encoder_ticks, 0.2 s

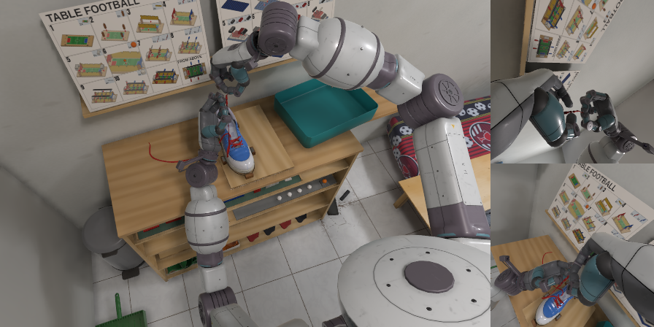R joints 140 24 -74 87 87 -79 34, 792 78 1206, -4 8 -100, 84 55 1, 0, tips 24 49 133, 28 65 136, 9 56 78. L joints 63 11 -10 102 136 -26 28, 787 88 1170, -16 -58 80, -99 11 -12, 5, tips 24 -40 133, 27 -77 136, 9 -54 92. Torso joints 315. Base. Camera 176 271 1826, 51 -20 -84, -37 -93 0
3635,2326,1209,3033,3035,1152,2432,0,24,49,133,28,65,136,9,56,78,2765,2175,1933,3213,3592,1758,2372,5,24,-40,133,27,-77,136,9,-54,92,315,0,0,2048

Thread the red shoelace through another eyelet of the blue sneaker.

3635,2326,1209,3034,3035,1152,2432,0,25,60,127,30,55,130,9,56,79,2765,2175,1933,3213,3592,1758,2372,5,24,-40,133,27,-76,135,9,-54,93,315,0,0,2048
